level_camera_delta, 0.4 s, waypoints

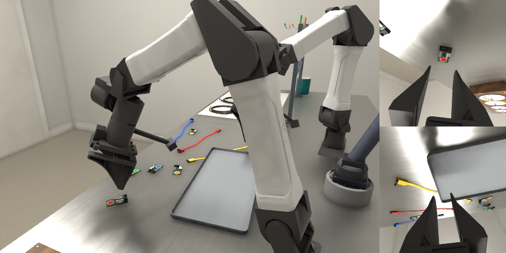R 178 326 760, -45 89 9, -29 -5 -95, 27. L -167 334 540, -41 91 -10, 28 2 -96, 42. Camera 1193, -1 35 94, 100 2 0

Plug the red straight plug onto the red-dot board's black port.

L495502502500495499500
